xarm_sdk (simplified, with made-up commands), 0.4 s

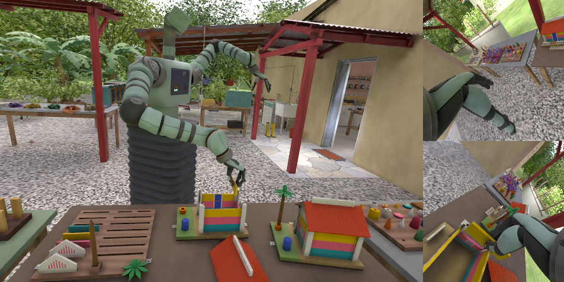R 491 -283 892, -2 -1 -100, 91 41 -2, 2, tips 12 31 104, 17 44 106, 3 46 105. L 435 354 1231, 0 0 -100, -100 0 0, 81, tips 13 10 103, 18 -89 104, 3 -90 105. Base. Camera 679 -1042 1280, -35 90 -27, 92 38 6
right.set_servo_cartesian([491.2, -282.7, 892.1, -179.0, 0.0, 114.5])
right.set_gripper_position(20)
right.move_thumb(12.5, 30.6, 104.0)
right.move_index(16.9, 44.5, 106.0)
right.move_middle(3.1, 45.8, 105.3)
left.set_servo_cartesian([435.3, 353.8, 1230.8, -179.9, 0.1, -89.9])
left.set_gripper_position(850)
left.move_thumb(12.7, 10.3, 103.3)
left.move_index(17.8, -89.0, 104.3)
left.move_middle(3.4, -89.5, 105.2)
base.move(0.0, 0.0, 0.0)

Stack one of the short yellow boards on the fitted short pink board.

right.set_servo_cartesian([516.3, -269.2, 869.0, -179.6, 0.0, 119.5])
right.set_gripper_position(0)
right.move_thumb(13.9, 40.2, 100.7)
right.move_index(16.5, 35.6, 102.8)
right.move_middle(3.4, 42.6, 104.0)
left.set_servo_cartesian([435.3, 354.1, 1230.8, -179.9, 0.0, -89.9])
